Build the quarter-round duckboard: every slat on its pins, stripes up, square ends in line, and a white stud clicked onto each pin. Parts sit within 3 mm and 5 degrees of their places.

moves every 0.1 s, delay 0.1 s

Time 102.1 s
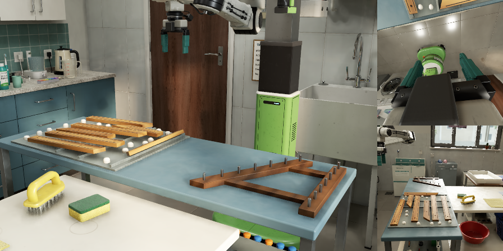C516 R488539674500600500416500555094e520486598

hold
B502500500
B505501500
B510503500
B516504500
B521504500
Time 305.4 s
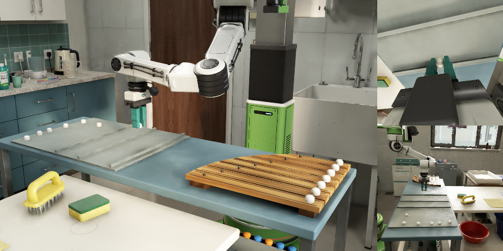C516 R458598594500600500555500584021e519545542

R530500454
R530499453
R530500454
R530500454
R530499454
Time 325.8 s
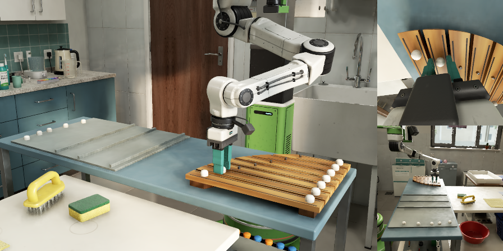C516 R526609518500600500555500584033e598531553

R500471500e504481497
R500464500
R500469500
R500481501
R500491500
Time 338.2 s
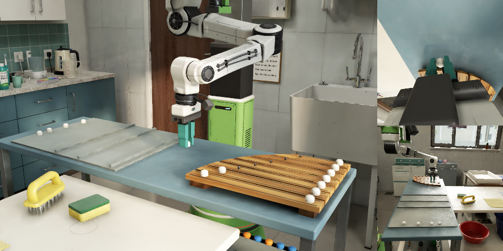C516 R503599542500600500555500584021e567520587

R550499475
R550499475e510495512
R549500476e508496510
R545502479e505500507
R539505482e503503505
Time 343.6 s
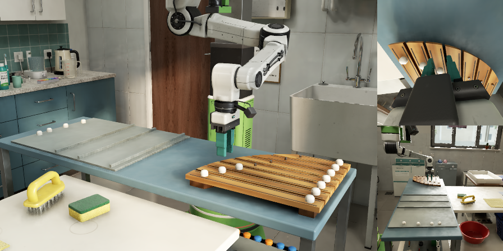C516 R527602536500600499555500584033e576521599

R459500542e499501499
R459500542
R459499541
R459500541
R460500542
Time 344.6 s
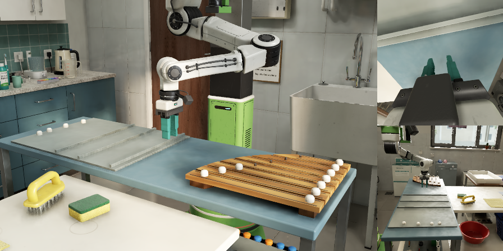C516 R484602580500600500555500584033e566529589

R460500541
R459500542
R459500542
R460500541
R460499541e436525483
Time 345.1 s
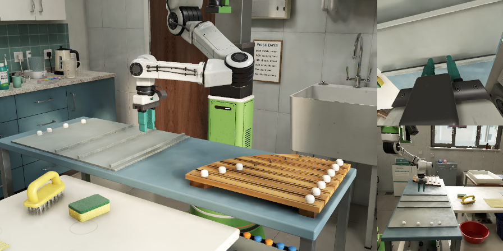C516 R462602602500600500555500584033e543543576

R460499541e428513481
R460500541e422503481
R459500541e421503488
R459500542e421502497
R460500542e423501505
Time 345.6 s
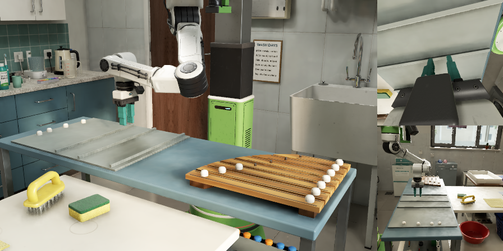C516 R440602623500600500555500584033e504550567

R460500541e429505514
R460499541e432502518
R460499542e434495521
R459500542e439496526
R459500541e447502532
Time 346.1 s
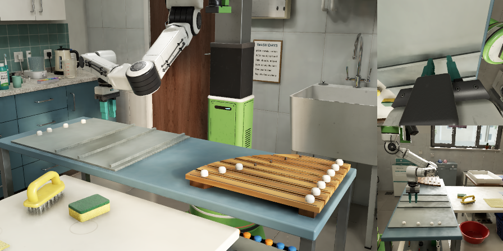C516 R418602645501600500555500584033e465550574

R460500541e452503535
R460499541e456500536
R460500541e458497538
R460501540e463496538
R463504536e469497536
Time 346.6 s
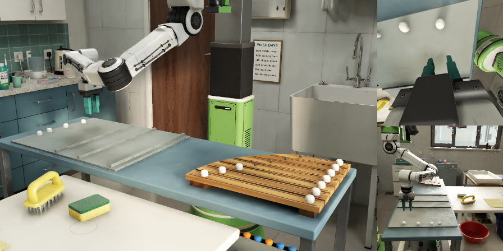C516 R397602667501600500555500584033e438550593

R468508530e477498532
R479511519e487501521
R490511509
R496507502
hold
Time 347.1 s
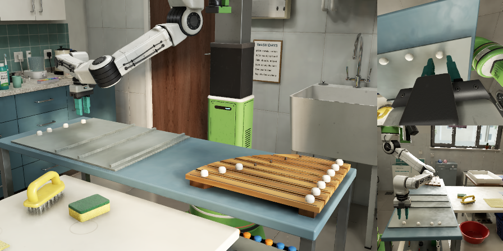C516 R385607678501600500555500584033e427550607

hold
hold
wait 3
R500505500
R500511500
R500515500
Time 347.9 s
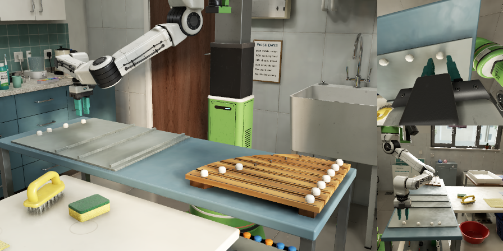C516 R385608678500600500555500584033e428550607

R500517500
R500515500
R500512500
R500506500
hold
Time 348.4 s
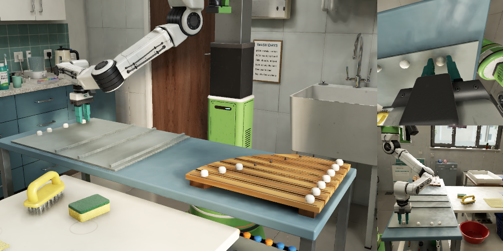C516 R385616678500600500555500584033e429554609

hold
R500500500500500500467
hold
hold
hold
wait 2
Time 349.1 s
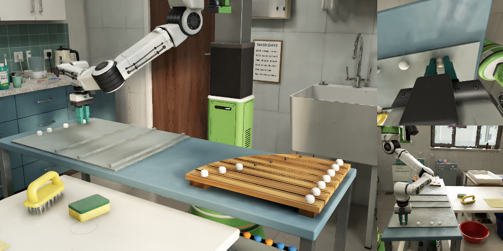C516 R385616678500600500555500584022e429554609

hold
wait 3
R500492500
R501482500
R503467497e495485492
R508459493e497482486
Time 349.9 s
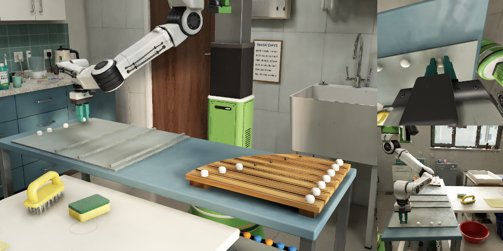C516 R385613678500600500555500584021e429553608

R520466481e508488475
R533480470e522498466
R540491462e533504460
R543497461e539506461
R543500460e543505462
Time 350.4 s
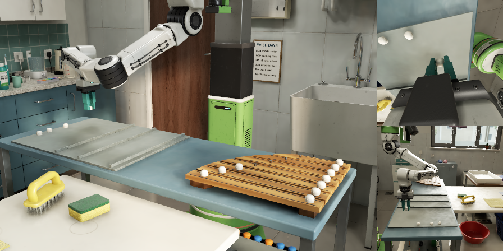C516 R398599667499600500555500584021e436549594

R543500461e545500462
R543500461e542485460
R543500460e546480460
R543501460e553485465
R543501460e561489470
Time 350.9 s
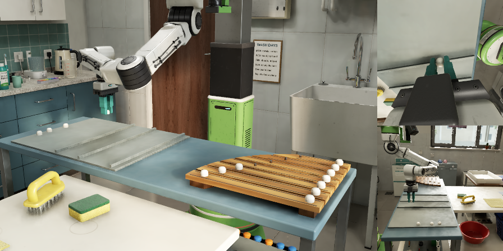C516 R420598646499600500555500584021e460545573

R543500461e565487474
R543500461e568483478
R542500461e572479482
R542500461
R543499461
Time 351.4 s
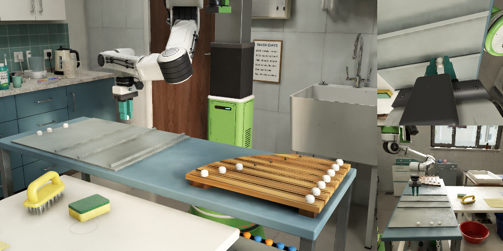C516 R443599625500600500555500584021e495537561

R543499461
R543500461e581474514
R543500461e578474522
R543500462e575478530
R543500462e573492542
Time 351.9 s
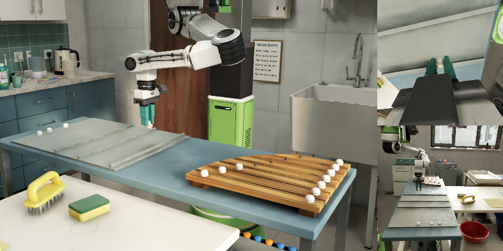C516 R466599604500600500555500584021e537523565

R543500462e568504551
R543499462e554496547
R543500462e542483539
R544500462
R544500462
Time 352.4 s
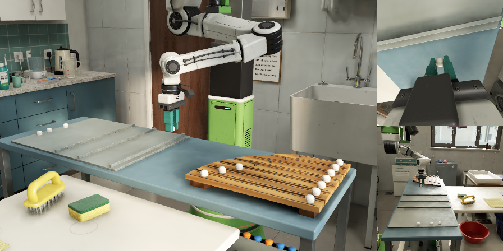C516 R489599584500600500555500584021e569518589

R544500462
R543500462
R543499462
R544499462
R544500462
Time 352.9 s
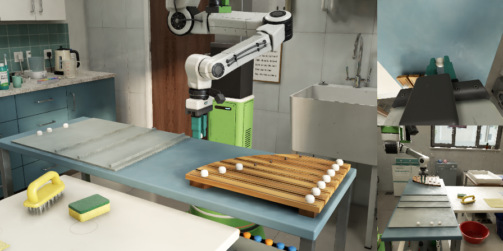C516 R513599564500600500555500584021e579510603

R543500463e504496507
R543500463
R544500462
R543500463
R540502466e496506493
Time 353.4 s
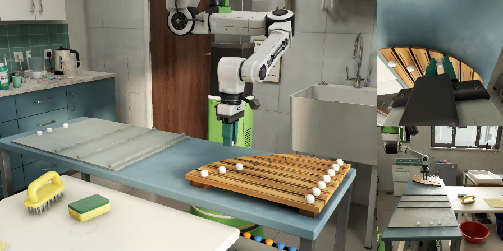C516 R537599544500600500555500584021e582509606

R534504470e495507492
R523507479e496507494
R512509489e497508496
R504506496e498505497
Re499500498
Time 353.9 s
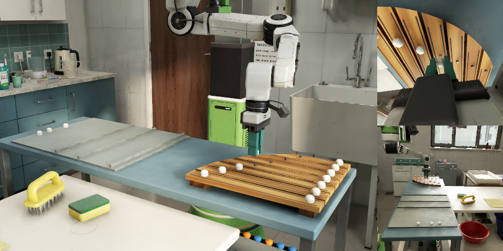C516 R552602531500600500555500584021e580514603

R500500501
hold
hold
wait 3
R500504500
R500508500
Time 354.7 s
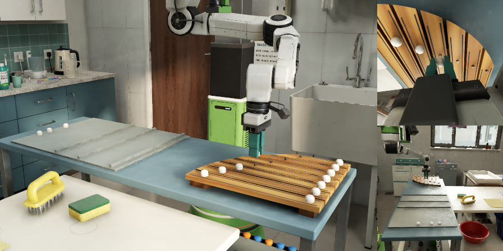C516 R552602531500600500555500584021e580514603

R500511500
R500511500
R499510500
R500508500
R500506500
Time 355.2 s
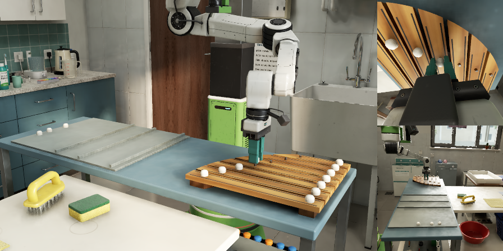C516 R552607531500600500555500584021e579517603

R500505500
hold
R500501500
hold
hold
R500504500
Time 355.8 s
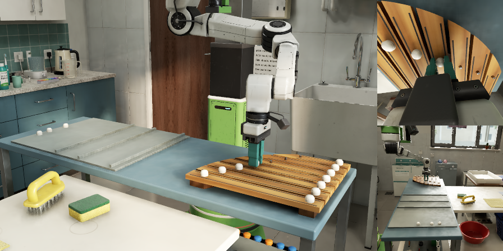C516 R552609531500600500555500584021e578519602

R500507500
R500507500
R500508500
hold
hold
R500505500
R500502500
R500500500
R500498500
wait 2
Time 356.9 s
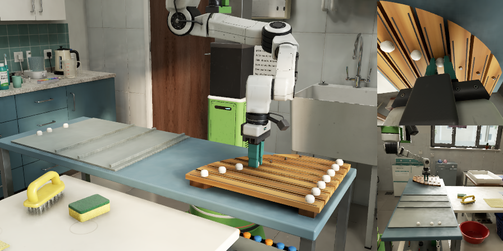C516 R552610531500600500555500584021e578519603

R500497500500500500512
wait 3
R500498500
Re499497497
hold
hold
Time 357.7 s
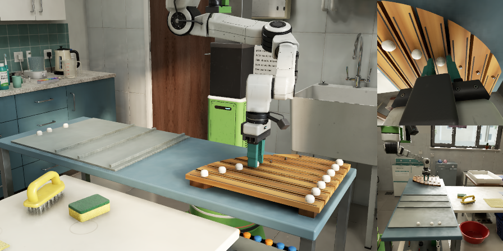C516 R552609531500600500555500584033e578518602

hold
R499493501
R497486502
R486482510
R473484520
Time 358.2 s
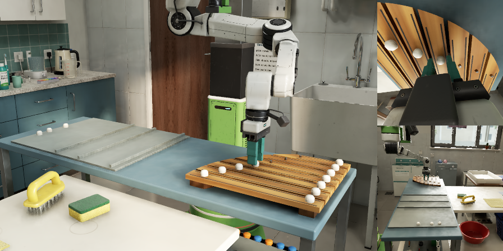C516 R552607531500600500555500584033e579516603

R462490528e504488505
R457496532e502490502
R454499534e499493497
R454500534
R454500533
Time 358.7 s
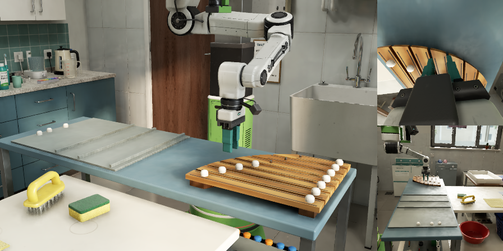C516 R532602545500600500555500584033e580511604

R455499533
R455500533
R454500533e488504481
R454500534
R455500534e482516478
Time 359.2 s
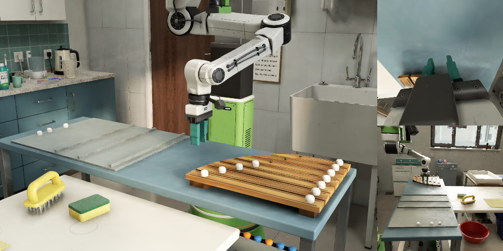C516 R508602563500600499555500584033e576513597

R455500533e479524478
R454499533
R454499533
R454500533
R455500533
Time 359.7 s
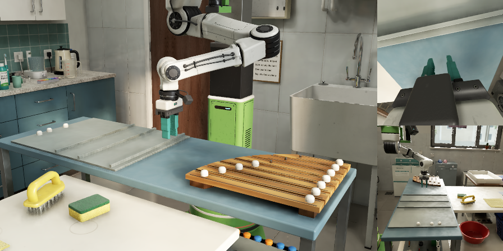C516 R483602580500600500555500584033e563523584

R455499534
R455499533
R454500533
R455500533
R455500534
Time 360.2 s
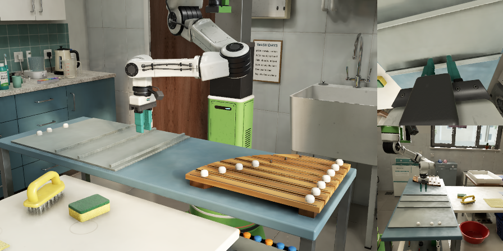C516 R459602597500600500555500584033e536537569

R455500533
R454500533
R454500533e433516501
R455500534
R455499533
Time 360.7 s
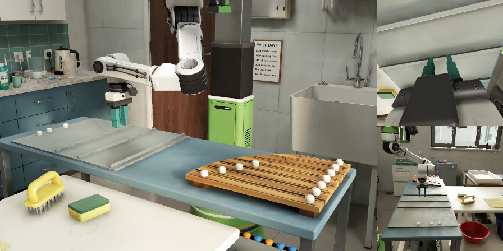C516 R434602615500600500555500584033e500548566

R455499533
R455500533
R455500534
R454500533e446499523
R454500533e449496525
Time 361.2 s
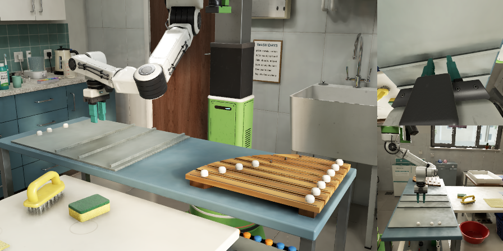C516 R410602632501600500555500584033e468553574

R454500533e452496528
R455500533e455495530
R454500532e457492531
R455500531
R459504528
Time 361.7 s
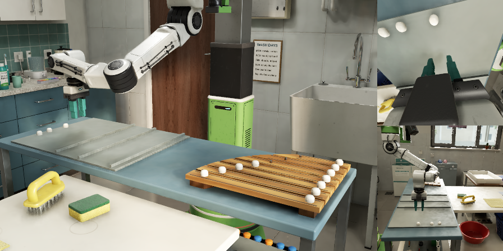C516 R386602650501600500555499584033e441550590

R465508524
R477511515
R489511506
R496507501
hold
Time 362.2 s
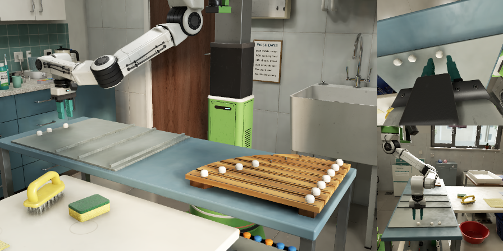C516 R371607661501600500555500584033e430549603

hold
R500499499
hold
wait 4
R500505500
R500510500
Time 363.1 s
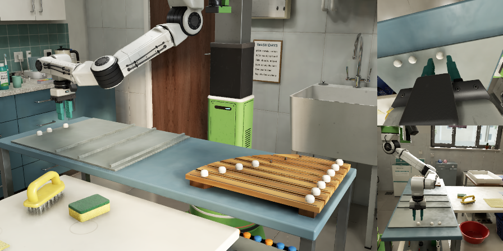C516 R371607661500600500555500584033e430549603

R500515500
R499517500
R500515500
R500512501
R500506500
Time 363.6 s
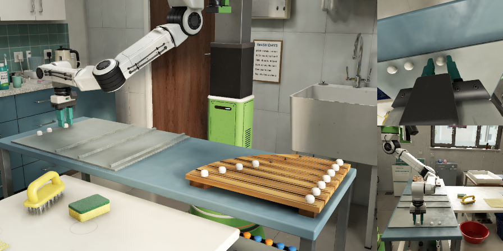C516 R371615661500600500555500584033e431553604

hold
hold
R500500500500500500467
hold
hold
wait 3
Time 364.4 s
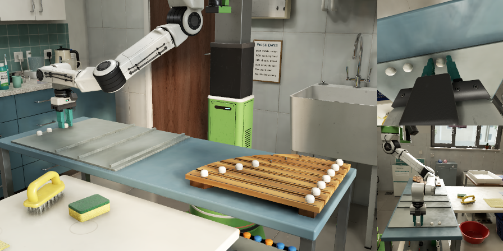C516 R370616661500600500555500584028e431553605

hold
hold
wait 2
R500492500e498494497
R501482500e497490495
R503468498e497486491
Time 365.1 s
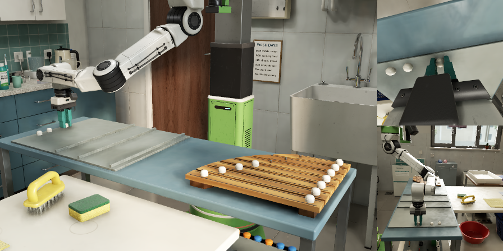C516 R370615661500600500555500584021e431553604

R509460495e499485486
R522465485
R537479477
R545490471
R548497470e541508465
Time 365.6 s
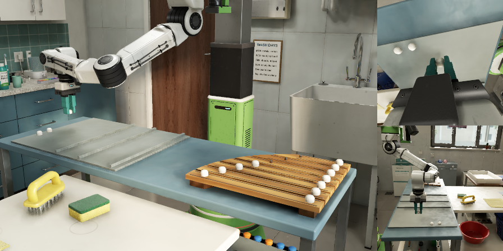C516 R379599655499600500555500584021e436548594

R548500469e541499464
R549501469e542491462
R549501469e545493466
R549500469e551499471
R549500469e555500475
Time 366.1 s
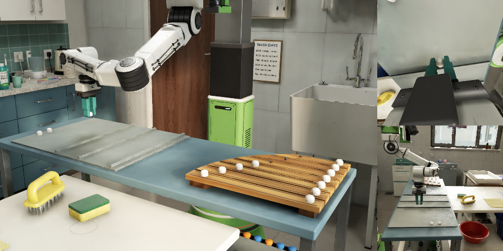C516 R405599639499600500555500584021e458548576

R549500469e558497477
R549501469e560494480
R548501469
R548500469
R548500469
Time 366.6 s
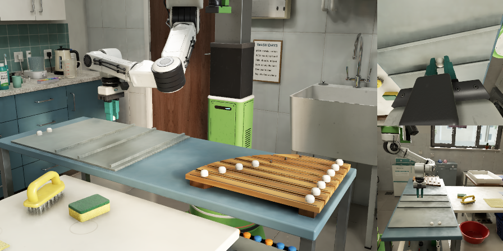C516 R430599623500600500555500584021e489546565

R548500470
R548500470
R548499469
R548499469
R548500469e570469522
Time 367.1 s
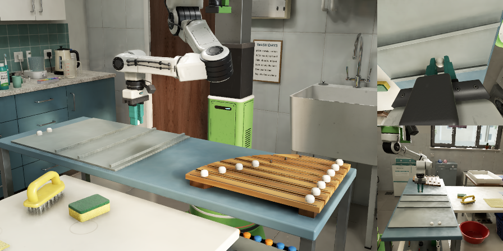C516 R456599606500600500555500584021e528536565

R548500470e566469528
R548500469e563475536
R547500469e555477539
R547499469e550481543
R548499469e543484544
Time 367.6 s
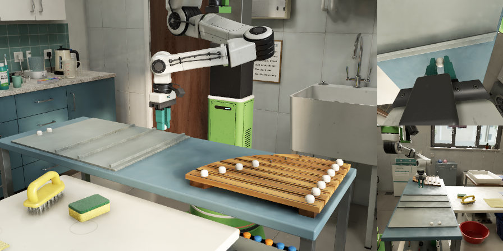C516 R482599590500600500555500584021e562522582

R548500469e535481540
R547500469
R547500469
R548500470
R548500470
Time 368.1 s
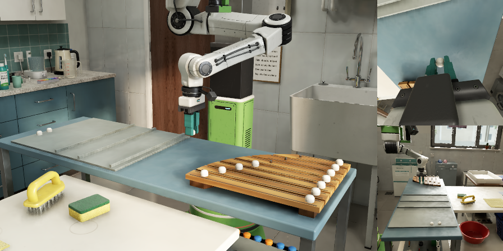C516 R507599574500600500555500584021e579512603

R548500469
R547500469
R547500469
R548499469e504497509
R548499469e502499505
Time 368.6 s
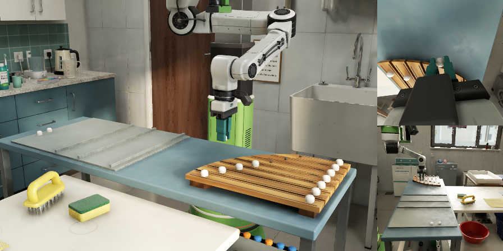C516 R533599558500600500555500584021e585509613

R548499469e501503503
R547500470e499505498
R543503473e498508496
R536504476e497509494
R525507483e497506494
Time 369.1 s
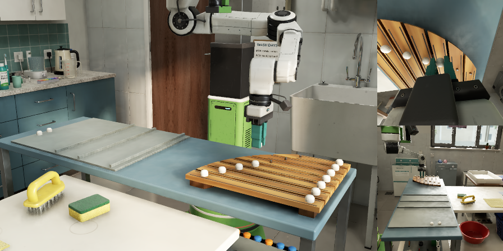C516 R558599542500600501555500584021e585510614

R513509491
R505506497
hold
hold
hold
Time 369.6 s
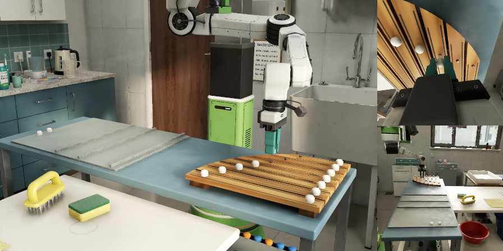C516 R566602537500600500555500584021e584513612

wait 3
R499504500
R499508500
R500511500
R500511501
R500510501
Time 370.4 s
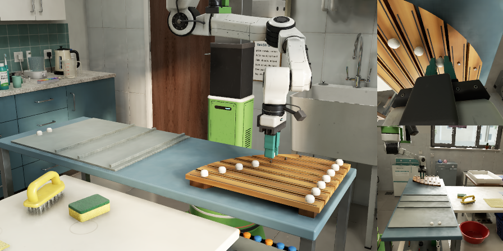C516 R565606537500600500555500584021e584515611

R500508500
R500506500
R500505500
hold
hold
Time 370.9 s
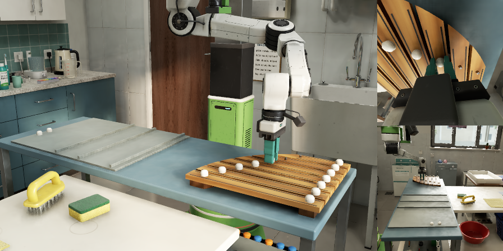C516 R565609537500600500555500584021e583518611

hold
R500503500
R500507500
R500508500
R500508500
hold
